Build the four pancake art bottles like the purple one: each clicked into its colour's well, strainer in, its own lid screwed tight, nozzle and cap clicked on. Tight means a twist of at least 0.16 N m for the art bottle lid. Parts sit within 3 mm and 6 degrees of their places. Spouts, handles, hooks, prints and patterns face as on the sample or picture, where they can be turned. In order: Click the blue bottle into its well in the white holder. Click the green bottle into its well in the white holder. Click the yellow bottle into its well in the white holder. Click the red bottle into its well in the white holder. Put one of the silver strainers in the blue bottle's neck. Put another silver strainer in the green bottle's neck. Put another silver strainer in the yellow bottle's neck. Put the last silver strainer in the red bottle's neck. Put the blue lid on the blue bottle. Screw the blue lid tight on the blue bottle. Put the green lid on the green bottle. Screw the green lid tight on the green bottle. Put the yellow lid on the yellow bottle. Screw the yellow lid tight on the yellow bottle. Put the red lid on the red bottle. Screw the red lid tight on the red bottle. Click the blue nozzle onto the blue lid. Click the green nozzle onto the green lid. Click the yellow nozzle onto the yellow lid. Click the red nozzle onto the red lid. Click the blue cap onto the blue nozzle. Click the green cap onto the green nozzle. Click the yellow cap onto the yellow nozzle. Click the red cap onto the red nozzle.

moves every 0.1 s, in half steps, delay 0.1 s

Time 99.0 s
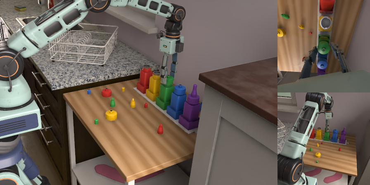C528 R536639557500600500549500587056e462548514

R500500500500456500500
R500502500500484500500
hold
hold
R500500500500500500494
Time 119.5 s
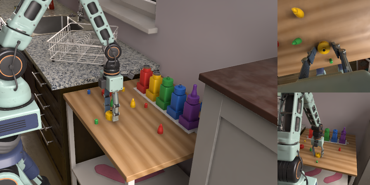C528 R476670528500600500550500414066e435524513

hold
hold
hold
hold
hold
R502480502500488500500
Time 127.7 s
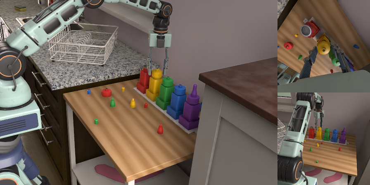C528 R525640576500600500599500514056e456548525

R500500500500390500500
R500500500500412500495
R500500500500452500500
R500500500500484500500
hold
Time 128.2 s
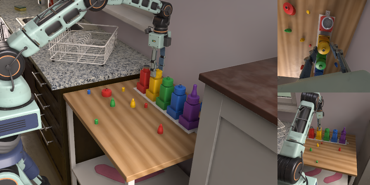C528 R525640576500600501556500583051e459549521

R500500500500500500500
R500500500500500500494
hold
hold
hold
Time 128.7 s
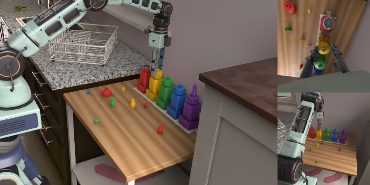C528 R525640576500600500555500583046e459549521

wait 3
R500502500500546500500
R500502500500592500500
R500502500500608500500
R500502500500610500500
R500502500500612500500
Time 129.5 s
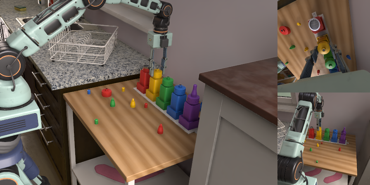C528 R525640576500600501597500524046e457549524

R500502500500612500500
R500502500500610500500
R500502500500612500500
R500502500500610500500
R500502500500610500500
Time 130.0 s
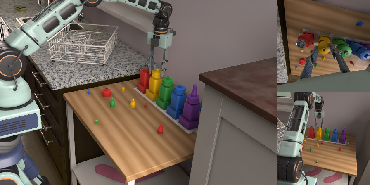C528 R525640576500600500570500428046e453549529

R500502500500610500500
R500502500500612500500e486506523
R500502500500612500500
R500502500500612500500
R500502500500610500500
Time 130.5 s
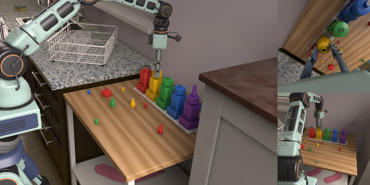C528 R525640576500600500474500403046e450550534

R500502500500612500500
R500502500500610500500
R500502500500610500500
R500502500500608500500
R500502500500604500500
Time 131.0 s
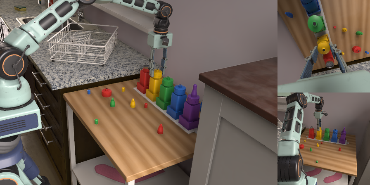C528 R525641576499600500407499463046e448552538

R500502500500564500500
R500502500500524500500
hold
hold
R500502500500500500510
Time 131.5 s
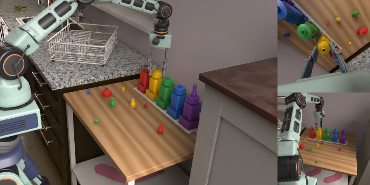C528 R525641576499600500400499502046e447553540

hold
hold
hold
R500500500500492500500
R500498500500454500500
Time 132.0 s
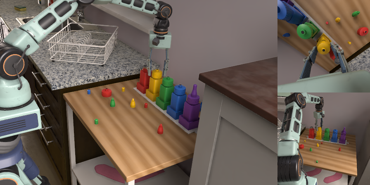C528 R525641576499600500400499500056e447553540

R500498500500412500500
R500498500500392500500
R500500500500392500500e505494490
R502500500500392498500
R500500500500390500500
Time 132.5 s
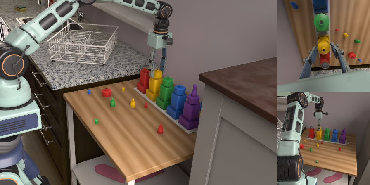C528 R525641576500600500440500420056e449550536

R500500500500390500500
R500500500500390500500
R498500500500392500500
R500500500500392500500
R502500500500392500500
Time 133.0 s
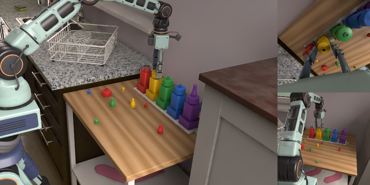C528 R525641576500600500538500407056e452549531

R500500500500392500500
R500500500500390500500
R500500500500390500500
R500500500500390500500
R500500500500392500500
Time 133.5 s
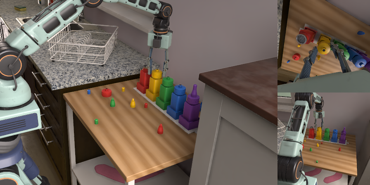C528 R525641576500600501597500475056e455549527

R500498500500392500500
R500500500500392500500
R500500500500392500500
R498500500500396500494
R500500500500432500500
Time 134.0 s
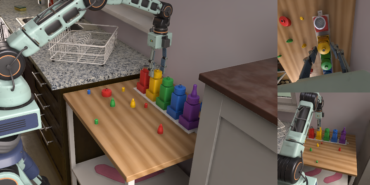C528 R525640576500600501566500575055e459549522

R500500500500470500500
R500500502500492500500
hold
hold
R500502500500500500494
hold
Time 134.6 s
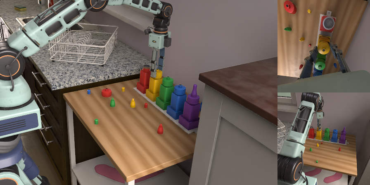C528 R525640576500600500555500583050e459549521

R500500500
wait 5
R500498502
hold
hold
R500500502500546500500
R500502502500592500500
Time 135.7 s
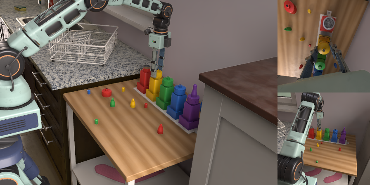C528 R525640576499600500558500582046e459549522

R500502502500610500500
R500502500500610500500
R500502500500608500500
R500502500500610500500
R500502500500610500500
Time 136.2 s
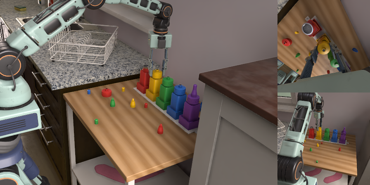C528 R525641576500600501600500494046e456549526

R500502500500610500500e482500523
R500502500500608500500
R500502500500610500500
R500502500500608500500
R500502500500608500500
